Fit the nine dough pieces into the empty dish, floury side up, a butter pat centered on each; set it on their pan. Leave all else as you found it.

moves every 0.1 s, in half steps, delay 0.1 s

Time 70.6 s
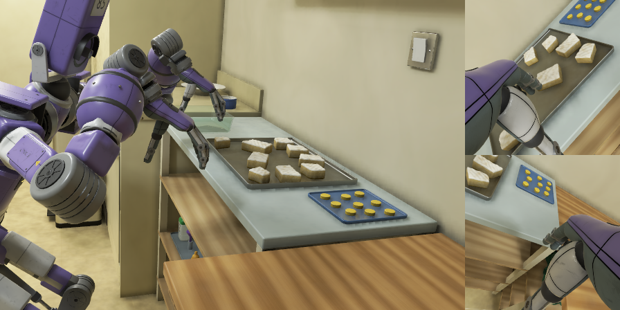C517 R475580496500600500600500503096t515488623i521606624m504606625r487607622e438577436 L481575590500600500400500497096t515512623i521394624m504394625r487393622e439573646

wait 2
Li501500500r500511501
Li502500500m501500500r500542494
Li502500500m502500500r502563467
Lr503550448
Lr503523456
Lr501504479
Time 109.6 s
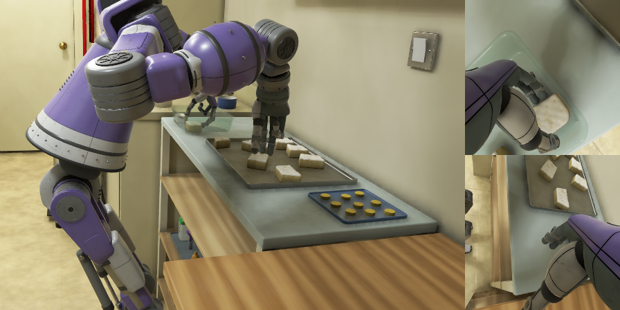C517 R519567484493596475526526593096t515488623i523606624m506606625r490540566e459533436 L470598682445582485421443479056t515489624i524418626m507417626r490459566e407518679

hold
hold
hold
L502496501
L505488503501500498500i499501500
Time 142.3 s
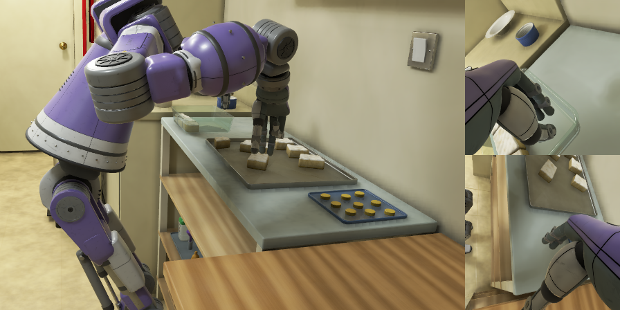C517 R519567484493597475526526593096t515488623i523606624m506606625r490540566e459533436 L496585690501600500509500400009t515474624i524450625m506449625r490460566e423541677

L472502558500452500500t500495500
L471502555500452500500t500494500
L476502548500458500500t500494500
L480502537502468501500t500494500e512498500
L488500523502480501500t500495500
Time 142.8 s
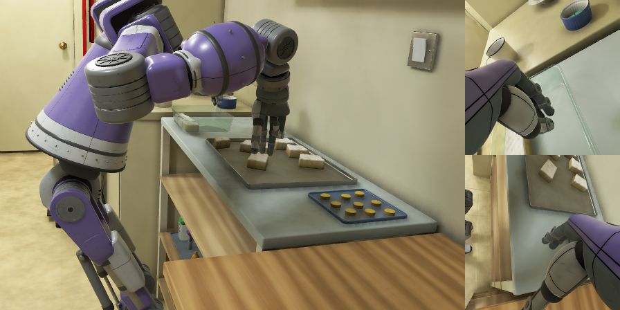C517 R519567484493597475526526593096t515488623i523606624m506606625r490540566e459533436 L488586704501600500549499413000t515465624i524450625m506450625r490460566e425543677

Lt500495500
Lt500495500
Lt500495500
Lt500495498i499502499m500502498r500500499
L503500495499506502500t500499499i500499501m500499500
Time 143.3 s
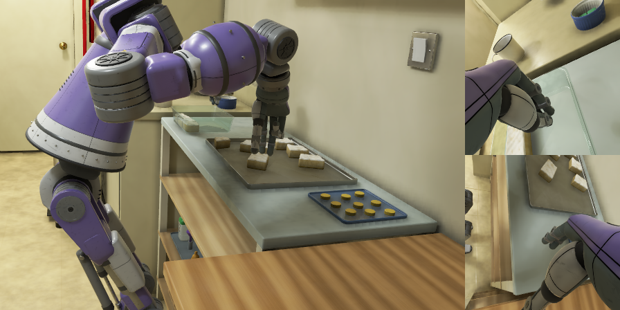C517 R519567484493597475526526593096t515488623i523606624m506606625r490540566e459533436 L487586706500600500555500416000t515459625i524450625m506450625r490460566e426542677

L505500487499518502500t499515501i502485503m501483502
L511500478499532502500t500531501i503468502m501470502
L513498471499542502500t500534500i501468499m500470500r500500501
L516498465499550502500i499478498m499476499
L517498464499552502500i497488497m499487499
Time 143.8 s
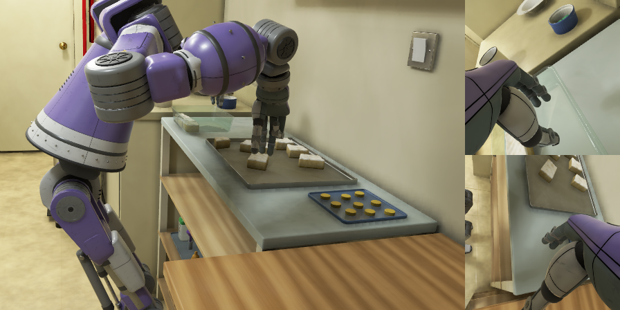C517 R519567484493597475526526593096t515488623i523606624m506606625r490540566e459533436 L490585700498600500526500404061t515492625i526416627m507416626r490460566e422540678

L517500464500554504500
L519498465500552504500i499497499
L518500462499552502500
L518498462499552502500
L517498464501554503500
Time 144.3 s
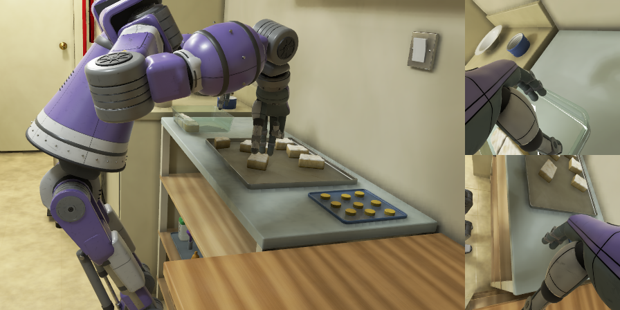C517 R519567484493597475526526593096t515488623i523606624m506606625r490540566e459533436 L495585690495600502476500403071t515496624i524411626m506410626r490460566e417535679

L517498464501552503500
L517498464501552503500
L517500464501552503500
L517500464502552501500
L517498464502552501500
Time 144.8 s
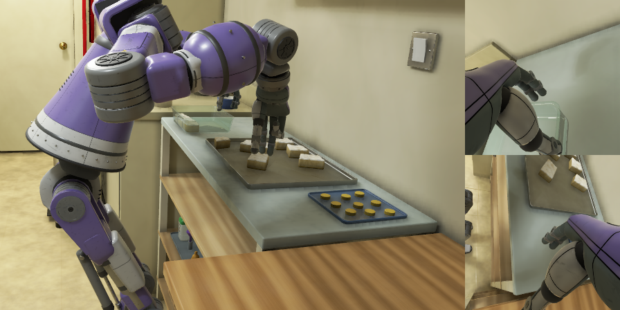C517 R519567484493597475526526593096t515488623i523606624m506606625r490540566e459533436 L499585681494600506436500423071t515496624i524411626m506410626r490460566e414531679

L518498462501554503500
L517498464502552501500
L518498462502552501500
L515500463502552501500
L517500464502554501500
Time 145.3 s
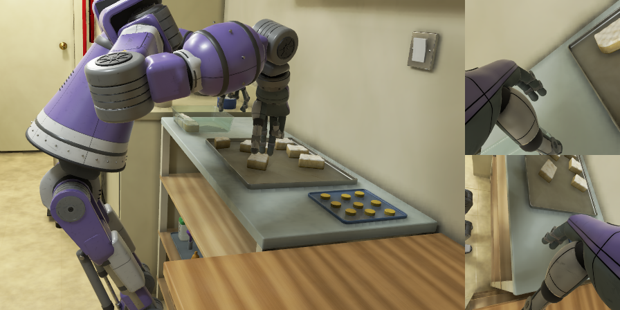C517 R519567484493597475526526593096t515488623i523606624m506606625r490540566e459533436 L505584670496599511406500467071t515496624i524411626m506410626r490460566e412527679

L515498463502554501500
L518498462503554499500
L518498462503554499500
L517498464503552499500
L516498465503552499500
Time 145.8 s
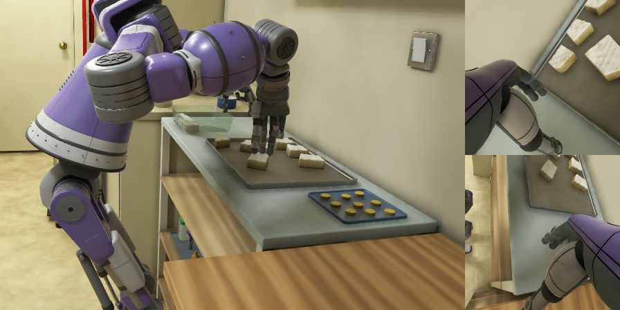C517 R519567484493597475526526593096t515488623i523606624m506606625r490540566e459533436 L509584660502599514401500517071t515496624i524411626m506410626r490460566e414529679

L515500463501552498500e518510501
L515500463501554498500e523516500
L516498465503554499500e526522499
L516498465503552499500e533528496
L516498465504552498500
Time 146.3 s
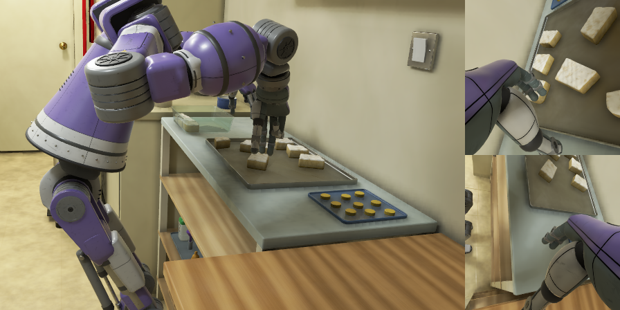C517 R519567484493597475526526593096t515488623i523606624m506606625r490540566e459533436 L514584651510599513419500559071t515496624i524411626m506410626r490460566e419533679

L517500464502554497500
L515500463501554498500
L516498465502552497500
L516500465502552497500
L516504465501554498500
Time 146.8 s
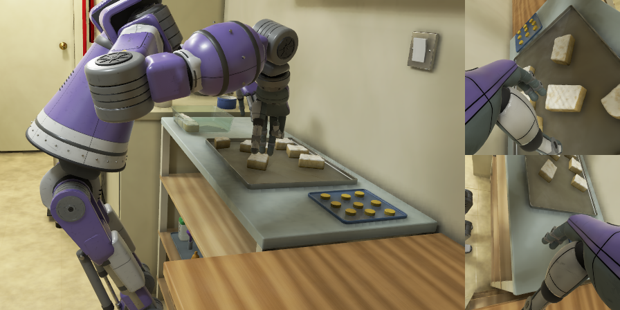C517 R519567484493596475526526593096t515488623i523606624m506606625r490540566e459532436 L518583641518598508457500590071t515496624i524411626m506410626r490460566e430541677

L516508465501552498500
L519514465501552498500
L518518466500552500500
L518520466500552500500
L516518470502544501500
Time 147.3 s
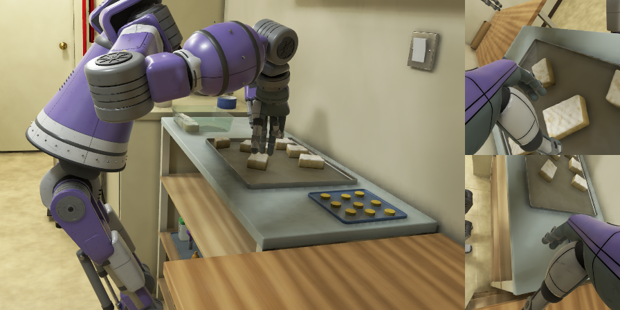C517 R519567484493596475526526593096t515488623i523606624m506606625r490540566e459532436 L523587630521598497510500599071t515496624i524411626m506410626r490460566e449549670

L512514477502532501500
L505508487500520500500
hold
L500500500
hold
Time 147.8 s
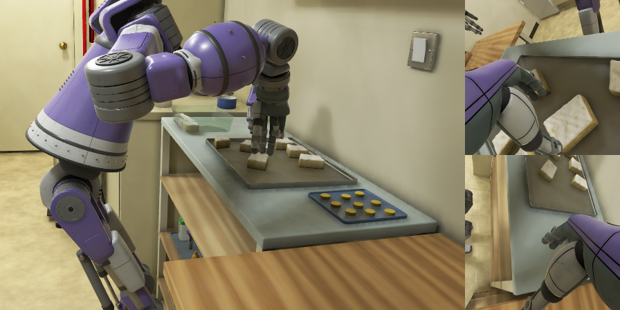C517 R519567484493597475526526593096t515488623i523606624m506606625r490540566e459532436 L525589626520598494527500596071t515496624i524411626m506410626r490460566e456550667

hold
L500524500
L500548500
L500556500
L502548501
L500538500
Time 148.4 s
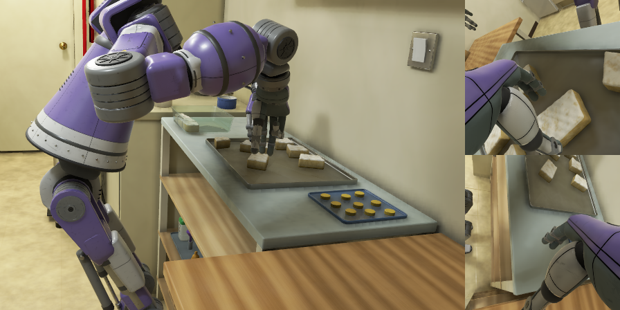C517 R519567484493597475526526593096t515488623i523606624m506606625r490540566e459533436 L525598627520598494527500596071t515496624i524411626m506410626r490460566e455554665

L500526500
L500514500
hold
L500500500
hold
Lt500497500i500502500m500503500
Lt500495500i500504500m500505500
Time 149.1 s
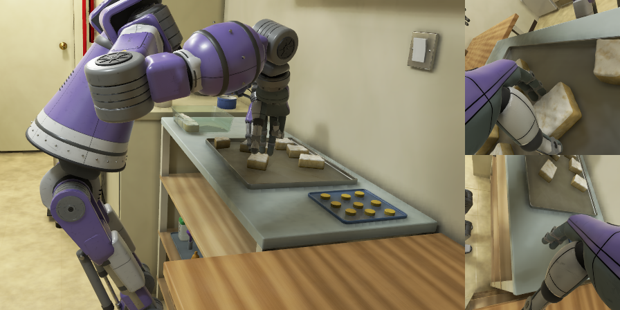C517 R519567484493597475526526593096t515488623i523606624m506606625r490540566e459533436 L525603627520598494527500596070t515495624i524411626m506411626r490460566e455555664

Lt500495500i500504500
Lt500495500i500505500m500505500
Lt500496500i500505500m500505499
Lt500496500i500505500m500506499
Lt500496500i500505500m500505500
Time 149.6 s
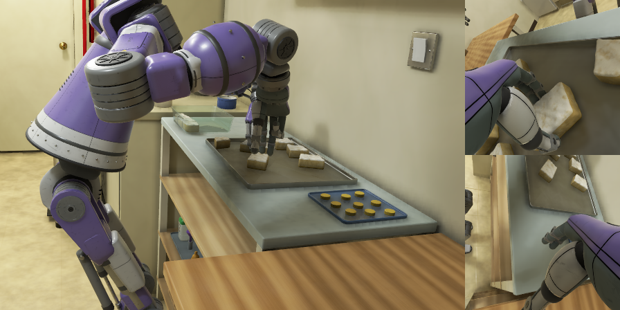C517 R519567484493597475526526593096t515488623i523606624m506606625r490540566e459533436 L525603627520598494527500596055t515489624i524419626m506419625r490460566e455555664

Lt500501500i500505500m500500501
Lt500495500i500502500m500502500r500500499
Lt500489499i500503499m500504498r500500497
Lt501483498i499505499m500507498
Lt501485498r500500497
Lt501485499i499508500m500508499r500500497
hold
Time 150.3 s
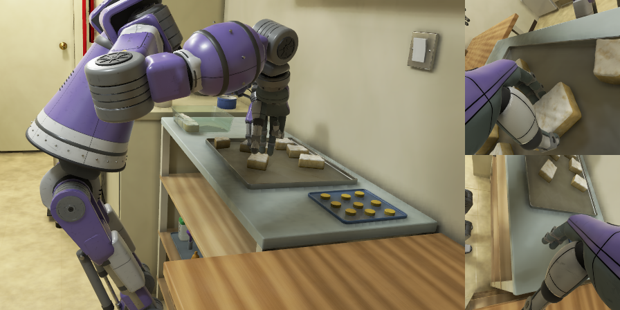C517 R519567484493597475526526593096t515488623i523606624m506606625r490540566e459533436 L525603627520598494527500596052t515487624i524420625m506420625r490459563e455555664

Lt501485498r500500497
L500496500
L500472500r500499497e501484510
L499442502500498500500
L494416510500492500500
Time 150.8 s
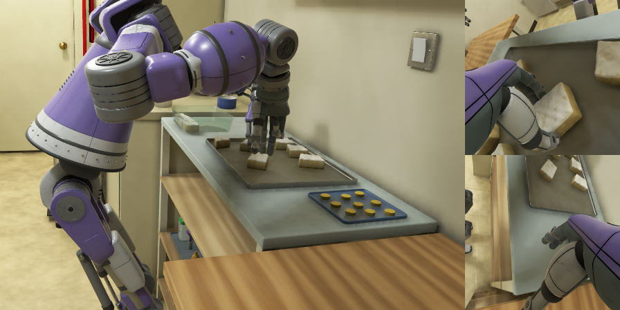C517 R519567484493597475526526593096t515488623i523606624m506606625r490540566e459533436 L525599627520598494527500596052t515487624i524420626m507420625r490459558e455553666

L488408521500482500500r500499498
L479432539500468500500
L469474551500456500500
L465496558500452500500
L464500560500450500500
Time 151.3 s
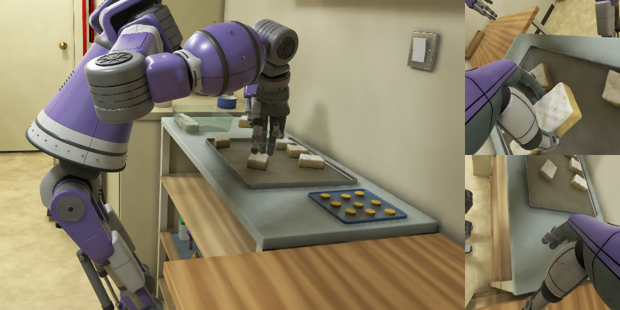C517 R519567484493597475526526593096t515488623i523606624m506606625r490540566e459533436 L520584636521598501499499600052t515487624i524420626m507420625r490458556e440545674

L466502561500450500500
L466502561500450500500
L468500558498452499500
L467500559498450499500
L466502561500450500500
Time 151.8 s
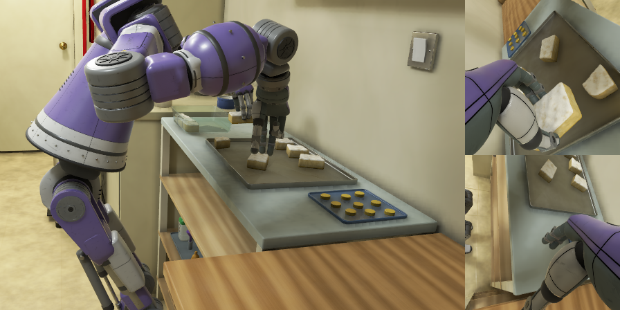C517 R519567484493597475526526593096t515488623i523606624m506606625r490540566e459533436 L512584651519598509458500591052t515487624i524420626m507420625r490458556e423537678

L466502561500450500500
L467502559500450500500
L467500559500450500500
L467500559500452500500
L467502559500452500500
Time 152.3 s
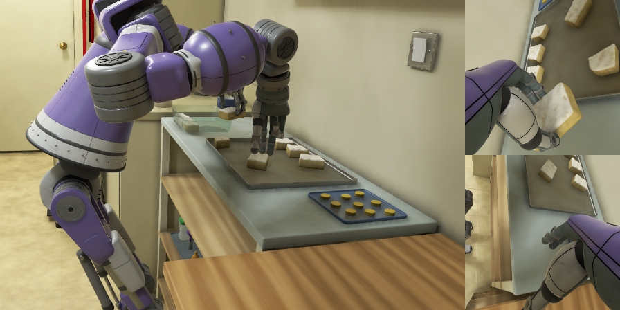C517 R519567484493597475526526593096t515488623i523606624m506606625r490540566e459533436 L501584670512598517418500558052t515487624i524420626m507420625r490458556e406514679

L467502559500450500500e480448490
L467502559500450500500
L468500560500450500500
L467502562500450500500
L467502562500450500500
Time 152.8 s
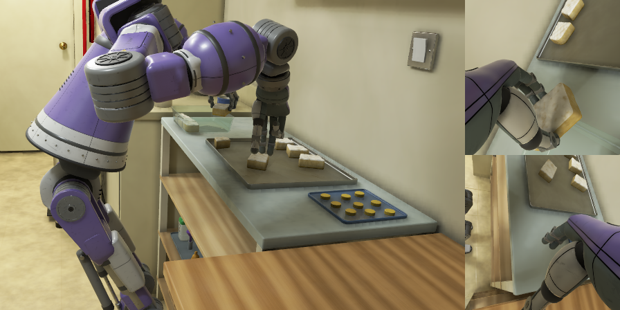C517 R519567484493597475526526593096t515488623i523606624m506606625r490540566e459532436 L492585686503598520401500515052t515487624i524420626m507420625r490458556e401502676

L468500560500450500500
L469500559500452500500
L471500555500454500500
L477500542500464500500
L484500530502476501500
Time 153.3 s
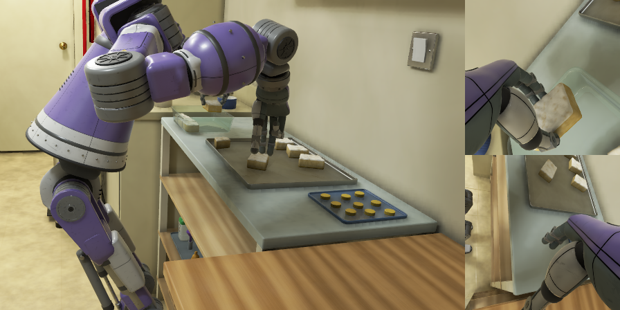C517 R519567484493597475526526593096t515488623i523606624m506606625r490540566e459532436 L483586702495598520404500471052t515487624i524420626m507420625r490458556e399501675

L491500515502486501500
hold
hold
hold
hold
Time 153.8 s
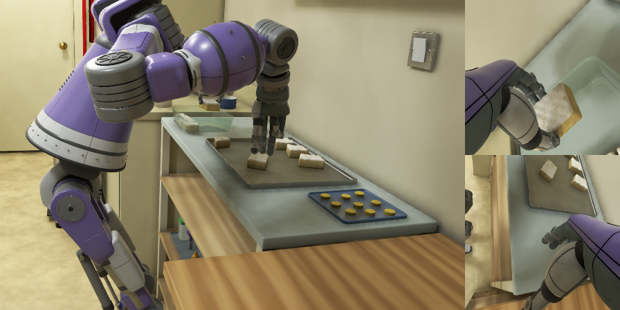C517 R519567484493597475526526593096t515488623i523606624m506606625r490540566e459532436 L481586705492598520407500463052t515487624i524420626m507420625r490458556e399501675

L503520499
L503542499
L502552501
L500550500
L501546498
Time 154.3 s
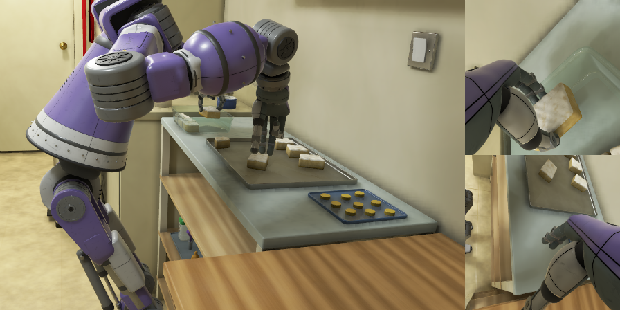C517 R519567484493597475526526593096t515488623i523606624m506606625r490540566e459532436 L482596705492598520407500463052t515487624i524420626m507420625r490458556e401507677

L500538500
L500530500
L500520500
L498510499
hold
